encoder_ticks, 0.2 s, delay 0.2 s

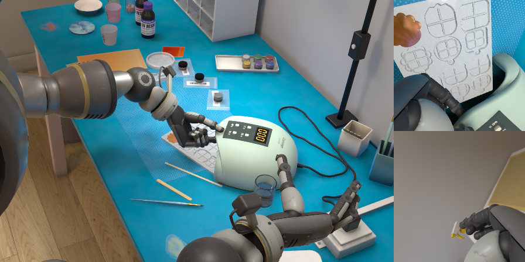R joints 2 20 -17 125 9 -23 114, 532 -78 340, 51 85 13, 85 -48 -24, 81, tips 13 -10 103, 18 89 104, 3 90 105, -11 90 102, -24 88 86. L joints 7 20 13 76 71 -49 109, 552 335 65, 87 -49 0, 0 0 100, 3, tips 13 -29 104, 14 -54 105, 5 -37 56, -8 -34 50, -18 -33 46. Torso joints 252. Camera 222 -511 824, 24 73 -64, 96 -27 6
2073,2279,1860,3474,2152,1784,3341,81,13,-10,103,18,89,104,3,90,105,-11,90,102,-24,88,86,2125,2272,2197,2917,2853,1494,3289,3,13,-29,104,14,-54,105,5,-37,56,-8,-34,50,-18,-33,46,252

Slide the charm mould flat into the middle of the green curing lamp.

2073,2279,1860,3474,2152,1784,3341,81,13,-10,103,18,89,104,3,90,105,-11,90,102,-24,88,86,2125,2271,2199,2915,2857,1496,3285,0,15,-47,97,16,-35,98,5,-38,53,-8,-35,47,-18,-34,44,252
